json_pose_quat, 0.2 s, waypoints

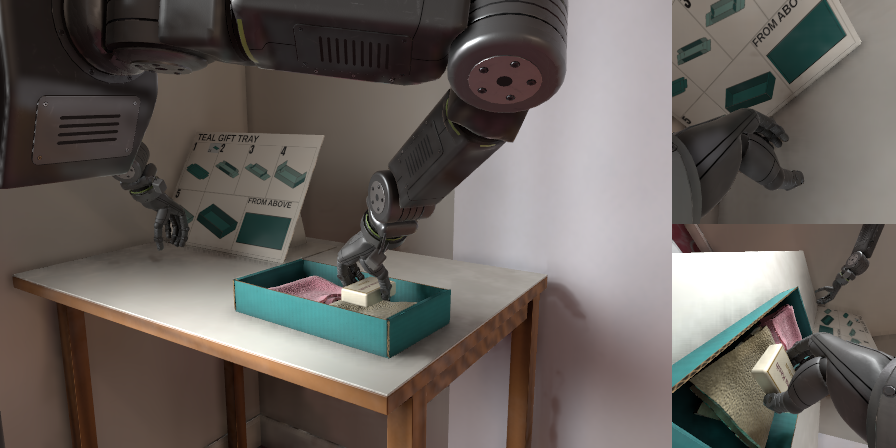R 427 -226 800, 45 -4 -89, 9 100 0, 45, tips 14 13 105, 17 70 106, 4 70 105, -10 71 102, -23 65 92. L 526 317 788, -9 0 -100, -100 -4 9, 43, tips 12 -12 105, 18 -67 105, 3 -68 105, -11 -68 102, -24 -69 92. Base. Camera -332 -656 1082, 82 53 -20, 54 -84 -1
{"right": {"position": [0.427, -0.226, 0.800], "rotation": [0.233, 0.046, 0.971, -0.009], "gripper": 0.045, "thumb": [0.014, 0.013, 0.105], "index": [0.017, 0.070, 0.106], "middle": [0.004, 0.070, 0.105], "ring": [-0.010, 0.071, 0.102], "little": [-0.023, 0.065, 0.092]}, "left": {"position": [0.526, 0.317, 0.788], "rotation": [0.031, 0.720, -0.693, -0.030], "gripper": 0.043, "thumb": [0.012, -0.012, 0.105], "index": [0.018, -0.067, 0.105], "middle": [0.003, -0.068, 0.105], "ring": [-0.011, -0.068, 0.102], "little": [-0.024, -0.069, 0.092]}, "base": [0.000, 0.000, 0.000]}

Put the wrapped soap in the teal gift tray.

{"right": {"position": [0.426, -0.225, 0.791], "gripper": 0.030, "thumb": [0.014, 0.030, 0.102], "index": [0.017, 0.060, 0.105], "middle": [0.003, 0.064, 0.105], "ring": [-0.010, 0.070, 0.101], "little": [-0.023, 0.064, 0.092]}, "left": {"rotation": [0.032, 0.720, -0.693, -0.029], "middle": [0.003, -0.067, 0.105], "ring": [-0.010, -0.068, 0.102], "little": [-0.023, -0.069, 0.092]}}
